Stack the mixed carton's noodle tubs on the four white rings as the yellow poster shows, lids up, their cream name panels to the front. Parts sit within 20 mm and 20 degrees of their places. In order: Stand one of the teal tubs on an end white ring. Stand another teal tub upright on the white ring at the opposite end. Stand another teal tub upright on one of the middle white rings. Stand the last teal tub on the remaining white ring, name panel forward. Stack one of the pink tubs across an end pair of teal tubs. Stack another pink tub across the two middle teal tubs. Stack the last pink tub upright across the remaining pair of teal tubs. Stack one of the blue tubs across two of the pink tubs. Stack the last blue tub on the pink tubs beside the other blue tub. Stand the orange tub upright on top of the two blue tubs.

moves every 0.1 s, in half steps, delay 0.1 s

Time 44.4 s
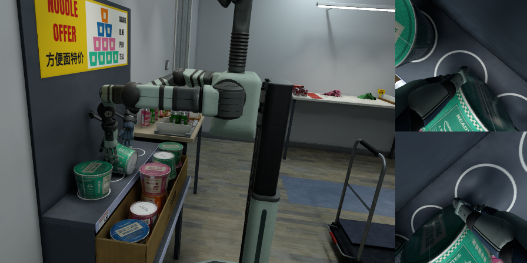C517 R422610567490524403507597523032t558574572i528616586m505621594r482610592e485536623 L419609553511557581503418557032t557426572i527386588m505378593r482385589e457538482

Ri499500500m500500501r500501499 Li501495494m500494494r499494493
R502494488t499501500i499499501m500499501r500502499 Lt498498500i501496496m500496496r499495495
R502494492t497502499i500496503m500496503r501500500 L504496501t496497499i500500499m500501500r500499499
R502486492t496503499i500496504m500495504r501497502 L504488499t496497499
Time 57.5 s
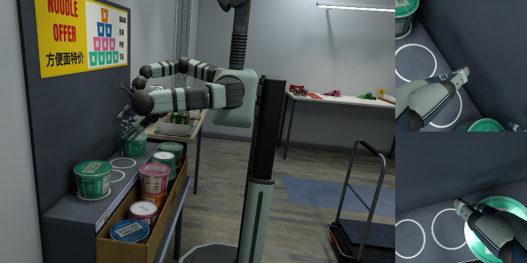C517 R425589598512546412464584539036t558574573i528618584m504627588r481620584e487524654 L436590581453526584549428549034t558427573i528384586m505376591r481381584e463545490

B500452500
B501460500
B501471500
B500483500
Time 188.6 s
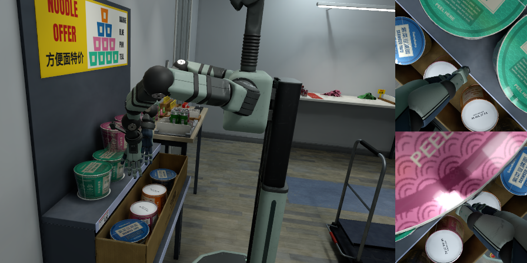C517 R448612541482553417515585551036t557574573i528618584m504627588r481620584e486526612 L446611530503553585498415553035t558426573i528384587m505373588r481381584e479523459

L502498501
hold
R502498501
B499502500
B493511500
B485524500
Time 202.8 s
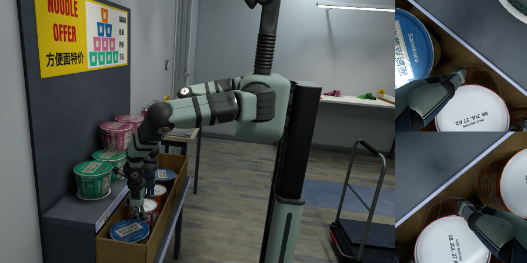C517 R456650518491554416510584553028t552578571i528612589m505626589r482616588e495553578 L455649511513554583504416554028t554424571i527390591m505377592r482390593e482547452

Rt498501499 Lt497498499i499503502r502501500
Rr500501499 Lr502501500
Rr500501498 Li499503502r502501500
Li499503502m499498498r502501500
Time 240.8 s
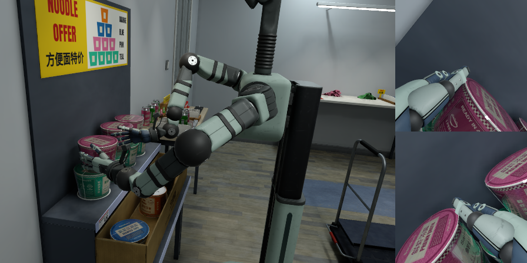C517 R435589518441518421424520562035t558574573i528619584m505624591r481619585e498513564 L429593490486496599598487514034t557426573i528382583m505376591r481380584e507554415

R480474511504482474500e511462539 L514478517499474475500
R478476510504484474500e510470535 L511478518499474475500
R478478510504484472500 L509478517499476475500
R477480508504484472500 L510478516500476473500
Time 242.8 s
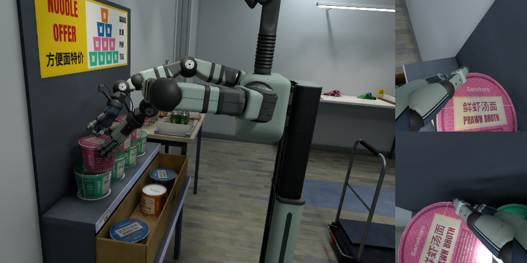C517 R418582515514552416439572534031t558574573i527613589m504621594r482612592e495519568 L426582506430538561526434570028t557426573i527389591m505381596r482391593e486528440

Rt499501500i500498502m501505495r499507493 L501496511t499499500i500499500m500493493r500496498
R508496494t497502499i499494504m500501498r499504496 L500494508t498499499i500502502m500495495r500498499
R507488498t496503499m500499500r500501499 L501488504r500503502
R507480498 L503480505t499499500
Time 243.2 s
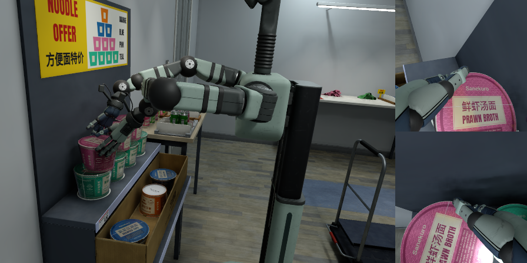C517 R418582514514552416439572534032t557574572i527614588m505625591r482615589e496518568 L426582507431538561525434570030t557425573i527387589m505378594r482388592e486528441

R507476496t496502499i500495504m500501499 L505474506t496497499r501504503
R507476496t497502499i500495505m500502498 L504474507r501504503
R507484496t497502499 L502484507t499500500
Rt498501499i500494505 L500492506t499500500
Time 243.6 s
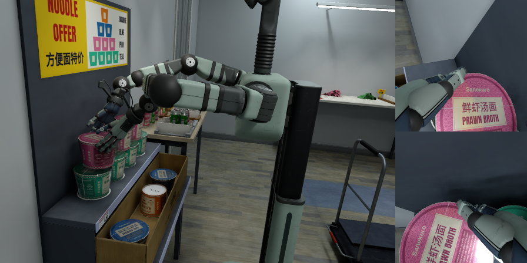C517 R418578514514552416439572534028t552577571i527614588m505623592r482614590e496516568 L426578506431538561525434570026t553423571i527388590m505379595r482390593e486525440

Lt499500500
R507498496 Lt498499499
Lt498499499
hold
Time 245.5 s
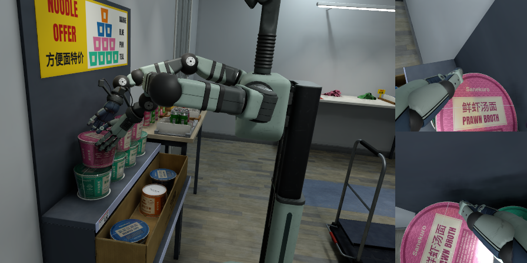C517 R418577515514552416439572534027t550578570i528614588m505624592r482615590e496516568 L426577507431538561525434570025t550421570i527388590m505379595r482390593e486525441

R513492504498524499500 L498492506504528501500
R515492507500532500500m500500499 L496490505504536501500i500504503
R515492507500534500500 L494488505503540503500
R515494507498536501500 L494490506501540502500
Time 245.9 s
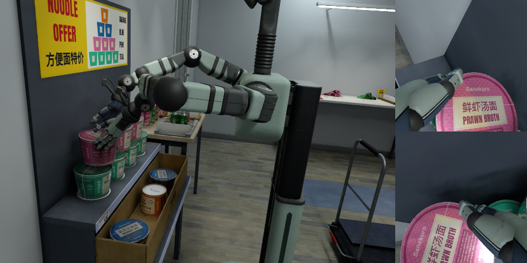C517 R419576516497553415447571546027t550578570i528613588m505623592r482615590e499508568 L425576507444538574539433564025t550421570i527388590m505379595r482390593e490526433

R512496508498536501500 L491492508502542501500
R510496507498536499500 L490494512502542501500
R511494505498538499500i499495504m500502498 L490494512504542501500
R511494504498538499500 L491494510504542501500
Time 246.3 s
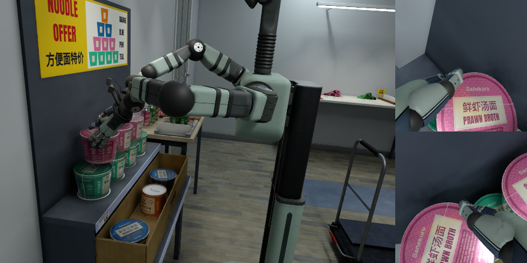C517 R420576519477552418459571557026t550578570i528613589m505623593r482615590e502501567 L424575508464538585553433553025t550421570i527388590m505379595r482390593e494528427

R510494501498536501500 L491492510503540503500
R508494500498536501500 L488492511501540502500
R508496502498538499500m500501499 L488494513502542501500
R507496504498538499500 L487494515504542501500
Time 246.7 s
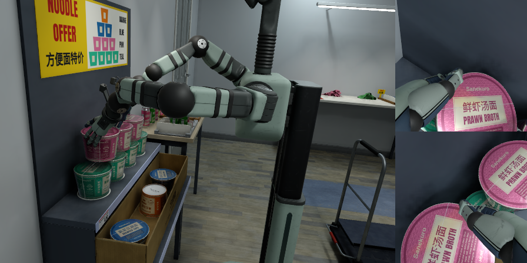C517 R421575520452552429479571567027t550578570i527613589m505624592r482615590e505497564 L421574509492538592566433533025t550421570i527388590m505379594r482390593e494528426

R505496504499536502500 L487494515504540501500
R504496501499536502500e497516476 L488494517502540501500
R502496501498536501500e491524481 L488496517502542501500
R502498501498536501500 L488498519502540501500
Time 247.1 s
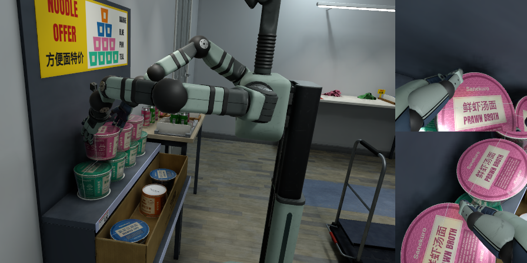C517 R421574522435553446499571570028t550578570i527613588m505624591r482615589e506498559 L418574510518538591573433514025t550421570i527388590m505379594r482390593e490527433

R502506501498530501500e489530480 L490504518504534501500
R502516499498522501500 L495514515504526501500r500503502
R502528499e481538494 L501528511
R501532496499502502500e481538500 L506532508501506502500
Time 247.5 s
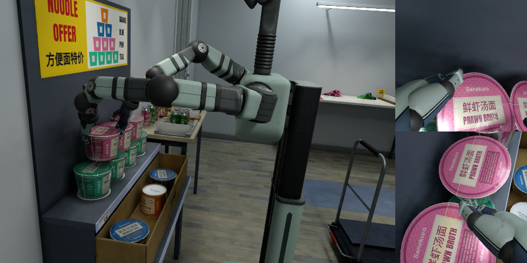C517 R420577523425552460513571569028t550578570i527614588m505624591r482615589e504502555 L415576512536537586574433498025t550421570i527388590m505379594r482390593e484527445

R501526498e484532504 L508528507r501504503
R502516499r500501498e489522503 L506518506502504501500m500497497
R504506501t502499501i500497503m500501499r500502498e493514504 L505508504t502501501i500501501m500497496r501501500
R506502502t504498502i500501499m500502498r500504496 L504502501t505503502i501497497m500496495r500494495
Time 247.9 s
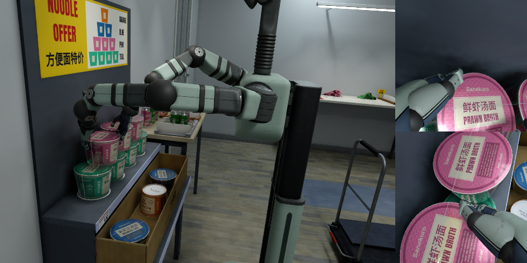C517 R420582523425553460513571569028t550578570i528613588m505624591r482614590e502507556 L415582512536538585574433498025t550421570i527388590m505378594r482391593e483530446

R507500504t505497502i500505496m500503497r499505494 L501500496t506504502i501494494m500495495r499490491
R508496509t506496502i500505495 L496498493t505504502i501494494r499491492
R507496511t504497501 L494496492
R506496508 L497496495
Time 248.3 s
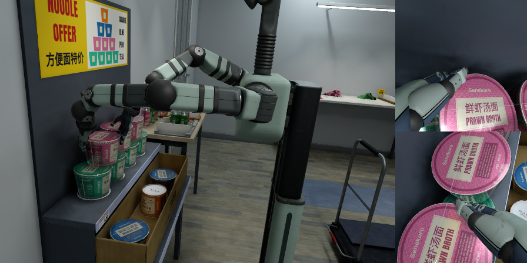C517 R421582524425552460512571569035t556575572i528618584m505627588r481617587e502507557 L414582511538537585574433496034t556425572i528383585m505374589r481381585e483530447

Lt501501500
L502498499
hold
hold
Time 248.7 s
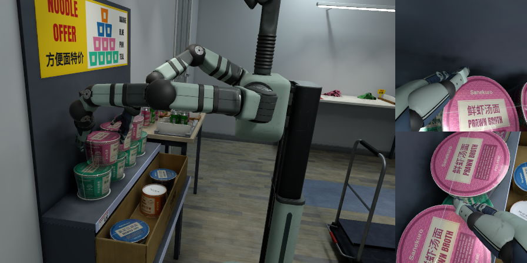C517 R422582525425552459512572569036t558574573i528618583m505627588r481617587e502506558 L414581510538537585574433496036t557426573i528382584m505373588r481380584e483530448

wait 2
R505500504 L505500504
hold
L506500502
hold
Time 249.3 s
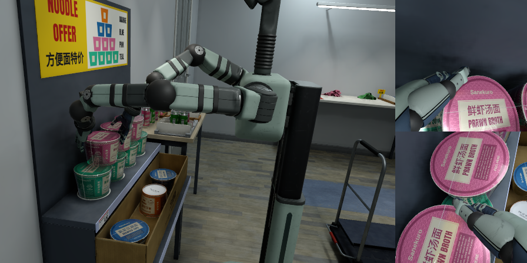C517 R422582525425552459512572569036t558574573i528618583m505627588r481617587e502506558 L414582511538537585574433496037t558426573i528382584m505373588r481380584e483530448

hold
hold
R503478503500502500500 L504476501
R505454504 L504454501
R508430509499500502500 L509430505500498500500
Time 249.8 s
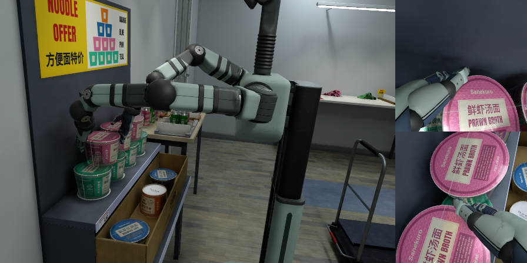C517 R422581525425552460513571569036t558574573i528618583m505627588r481617587e502505558 L414580511538537585574433496037t558426573i528382584m505373588r481380584e483530448

R513420519500496500500 L519418514499496498500
R527422542498492499500 L535422536499492498500
R541436563495486496500 L553438558497488497500
R550458582495482496500 L565460574495484494500
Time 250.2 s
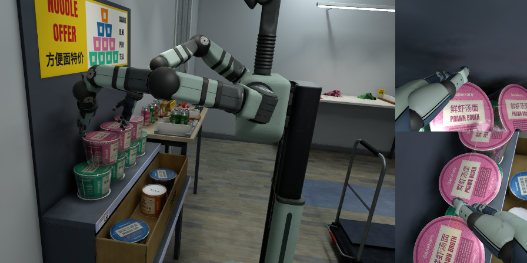C517 R425566528426552458511572569036t558574573i528618583m505627588r481617587e507495565 L417565514535537586574432499037t558426573i528382584m505373588r481380584e485521445

R556478590495478496500 L571480582495482494500e504502489
R559492595493478496500 L572496585495480494500
R559500593493478496500 L570502584497478495500
R560510592495478496500 L572510585498480493500
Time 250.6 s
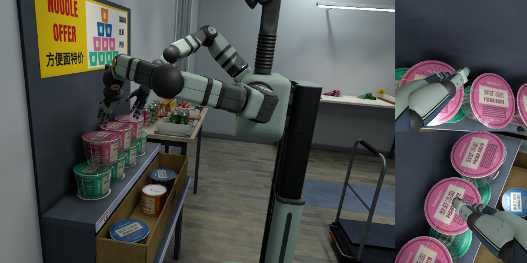C517 R437560546434551445503575566036t558574573i528618583m505627588r481617587e515485590 L431560531525538589570429511037t558426573i528382584m505373588r481380584e487520441

R558518589495478494500 L571520582498480493500
R554534583494480494500 L566534579495482494500
R547550577495482496500 L559550573497484495500
R540568567497484497500 L550570561497486495500e479538554
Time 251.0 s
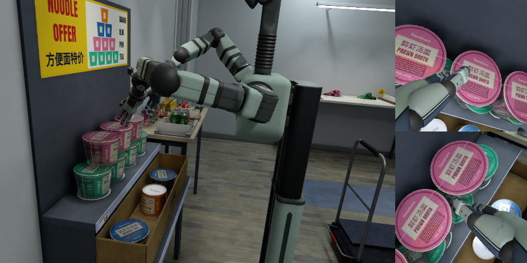C517 R449564565446551433495578563036t558574573i528618583m505627588r481617587e526487613 L445564548513539591564427522037t558426573i528382584m505373588r481380584e484520449

R535582555497486497500 L543584551497486495500
R531590547497488497500 L538590545499488498500
R530592547497490497500 L539594543499490498500
R531592547497490497500 L539592543499490498500
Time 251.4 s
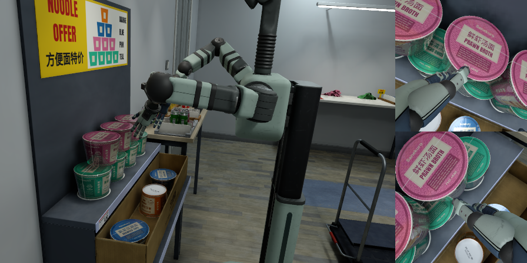C517 R457581577455549426490580559036t558574573i528618583m505627588r481617587e530498627 L455581561505540592559425529037t558426573i528382584m505373588r481380584e480528460

R531592547497488497500 L536592545499488498500
R531592547499488498500 L536592545499488498500
R532594545499488498500 L537592543499488496500e507564561
R530594545497488497500 L537592543499490496500e513572559
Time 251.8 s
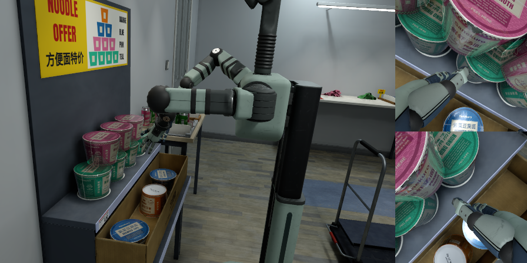C517 R464602587463548421487582556036t558574573i528618583m505627588r481617587e531510635 L462602571498541591555424535037t558426573i528382584m505373588r481380584e480540473

R530592545497488497500 L539594543499490498500e520570563
R530590545496490499500 L537594543499488498500
R529586540496490499500 L536588540499490498500
R524570532499492498500 L530568532499492498500
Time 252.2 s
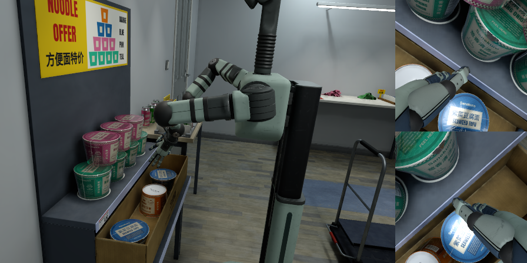C517 R470622597471547417484584552036t558574573i528618583m505627588r481617587e530523638 L470622581492542591550423540037t558426573i528382584m505373588r481380584e484554486

R516546522501494498500 L521546521499494498500
R508520507 L508522507
R504504499
R501498498500500500500 L503498497
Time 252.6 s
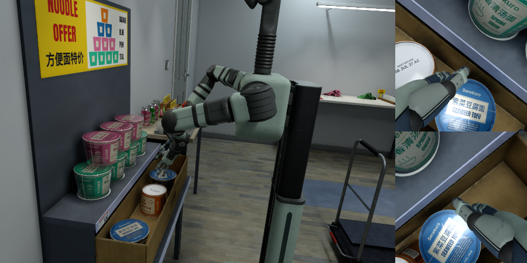C517 R474633603475546415482584551036t558574573i528619583m505627588r481617587e529530638 L474633586489543590547423543037t558426573i528382584m505373588r481380584e488561494

hold
L502498499
hold
hold
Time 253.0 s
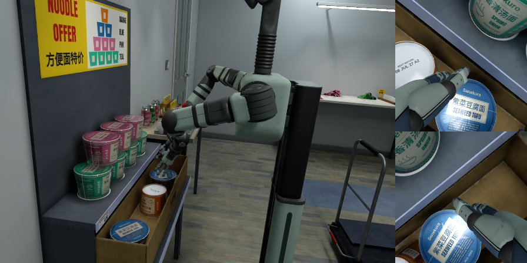C517 R474633603475546415482584551036t558574573i528619583m505627588r481617587e529530638 L474633586489543590547423543037t558426573i528382584m505373588r481380584e488561494

R502496494 L499498496
R500496492 L498498493
hold
hold
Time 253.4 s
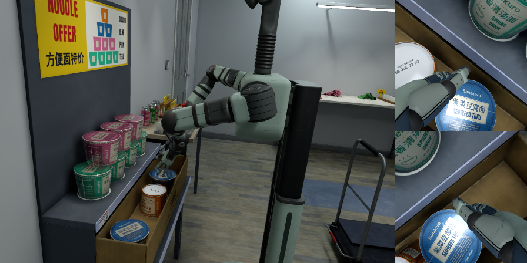C517 R474633602475546415483584551036t558574573i528619583m505627588r481617587e529530638 L474633586489543590547423543037t558426573i528382584m505373588r481380584e488561494

L501498498
hold
R501500498
R502512494 L502510499
R503526490 L504524501
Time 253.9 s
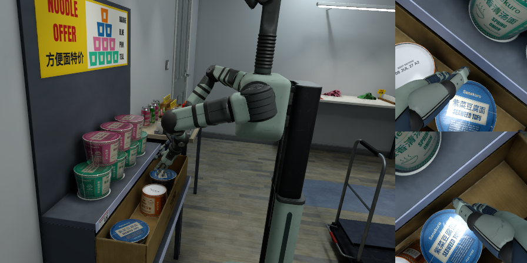C517 R473633602475546415482584551036t558574573i528619583m505627588r481617587e528530638 L474633586489543590547423543037t558426573i528382584m505373588r481380584e488561494

R503538490 L504538501
R502544494 L502544499
R503546497 L503544497
R503542497 L503544497
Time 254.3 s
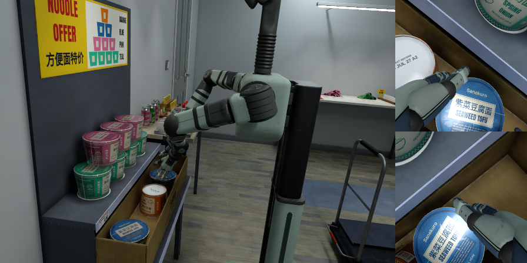C517 R474642601475546415483584551036t558574573i528619583m505627588r481617587e525536636 L474642586489543590547423543037t558426573i528382584m505373588r481380584e490565495

R501538496 L502540499
R502532494i500499501m500502497r500504495 L502534501i500501501m500498497r500501502
R502520488i499496504m500499500r500501498 L501520504i499504504m500501500r501505505
R498508485i499493506m500496504r500498501 L504508507i499507506m500504504r501508507
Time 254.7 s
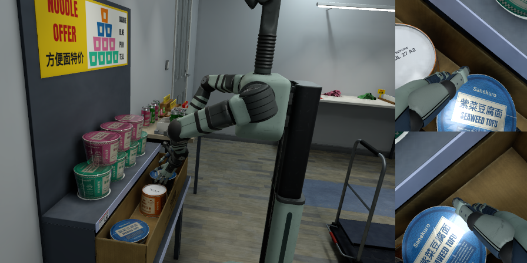C517 R474650600475546415483584551036t558574573i528618584m505627588r481618587e522543634 L474650587489543590547423543036t558426573i528382584m505373588r481381585e494570497

R499502483i499491508m500494505r501495504 L504502507i499509508m500506505r501509508
R500498485500498500500i498488509m500495504r501495504 L503500505i498512509m500505504r502512509
Ri500499501m500506493r501496503 Li500500501m500501500r501506504
Rm500507493r499507493 L505494506i499500500m500493493r500499499
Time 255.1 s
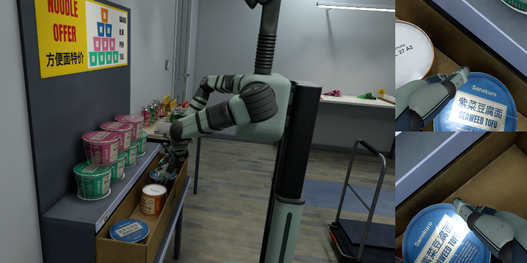C517 R473651599476547415483584552029t558574573i527611590m504621595r482610593e521545633 L474651588488543589547423543029t558426573i527390591m505380596r482391594e495571499

Rt499500500i500499501m500505494 Li500501500m500493493r500498498
R500494492t498502499i499496503m500501498r499505495 Lt498498499i499504503m500496496r500501501
R502488494t496503499i499494505m500498502r500501498 L504488501t496497499i500505504m500501500r501504503
R502480494t496503499 L504478501t495496499i500505504
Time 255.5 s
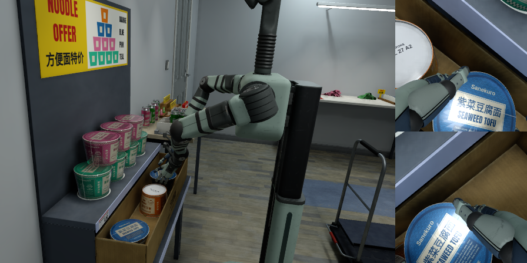C517 R473651598476547415483584551032t557574572i527613588m504625590r482614590e521544632 L474651588488543589547423543031t557426572i527387589m505376592r482389592e496571500

R502474494m500495505 L501472502t495497499r501504503
R502474494t497502499 L503474503r501504503
R500482494t497502499 L503480503t498499499r501504503
Rm500497502 Lt499499499
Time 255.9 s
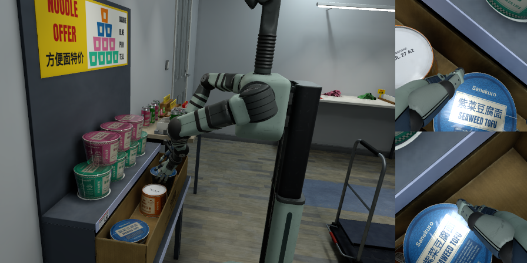C517 R473647598476547415483584552028t553577572i527613589m504622593r482613591e522541634 L474647588488544589547423544026t552422571i527389590m505379595r482391593e494568499

Lt499499499m500497497
Rm500497502
Rm500496503
Rm500495504
Ri500494504
hold
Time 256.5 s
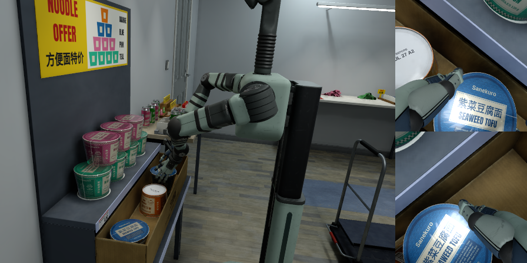C517 R473646598476547415483584552025t551578571i527612589m504621594r482613591e522540634 L474646588488544589547423544025t551421570i527389590m505378594r482391593e493568499

Ri500495504 Li500504503
Ri499495504m500495504
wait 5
Rm500496503
hold
hold
R502474492 L503474505
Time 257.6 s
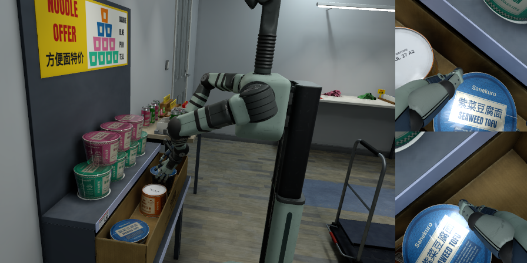C517 R473647598476547415483584552024t551578571i527611590m505620594r482613591e522540634 L474646588488544589547423544026t551421570i527389590m505378593r482391593e493568499

R500450492498500501500 L503450505
R501424490i500495504 L501422502
R500406485 L503402497
R497394476498502501500e533436514 L498392487504504501500
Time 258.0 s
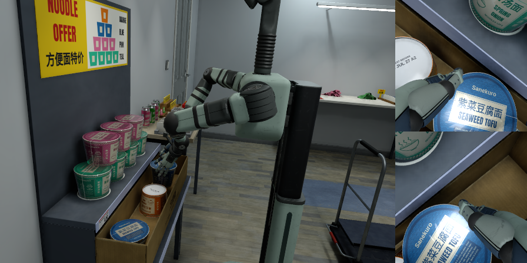C517 R473638598475547416483584552024t551578571i527611590m504620594r482613591e525533636 L474638588488544589547423544026t551421570i527389590m505378593r482391593e490563497

R494392465498504499500m500496503e533440510 L492392477504508501500i499504503
R492394458498506499500e528442504 L489392469504508501500
R489392455498506501500e520442496 L486390464504508499500
R487394452496506501500 L486390464502510499500i500504503r502503502
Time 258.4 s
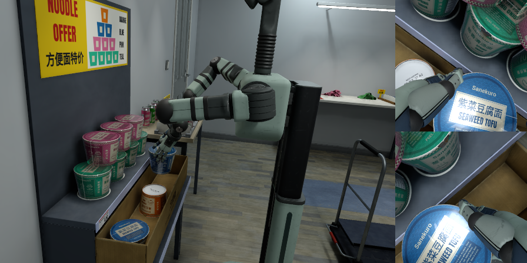C517 R471614592471547417485583553024t551578571i528611591m505619595r482613591e532519638 L472613582492543590549423542025t551421570i527389590m505377593r482391594e484551489

R487394454496506499500i499495503m500496503 L486392464502510501500e485444454
R487394454498506499500 L485392466504510501500
R485394454498506501500r500502498 L483392466504510501500r501504502
R483394453496506501500i499495504m500496504 L481394465502510501500i499504503
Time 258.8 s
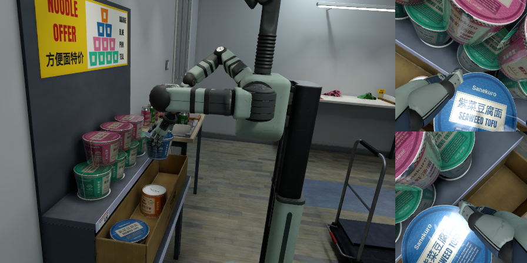C517 R468592584466548419488583554023t551578571i527610591m505619595r482613591e536507636 L468592574497543590551423539025t551421570i528389590m505377593r483391593e480538479

R481394452498506501500 L480394464502510499500r501504503
R479394454498506501500i499494504 L479394466504510499500r501505504
R477394453498506501500m500495503 L477394466504510501500r501506504e508452461
R474394454498506501500 L475394467502510501500e510456467
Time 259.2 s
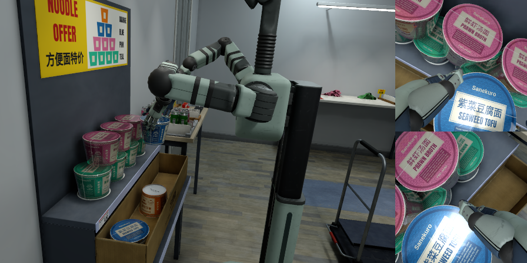C517 R463571576462547421491584554023t551578571i527610591m505619596r482613591e538495630 L463570566503543590553423535026t551421570i527389590m505377593r482391594e480525469

R472396454498506501500 L472396468502510499500
R469402453496506501500m500496503 L468402467504510499500r502505503e517446472
R463410451496508501500 L462410465504510499500e521444473
R449436442498508501500 L450434459504512499500
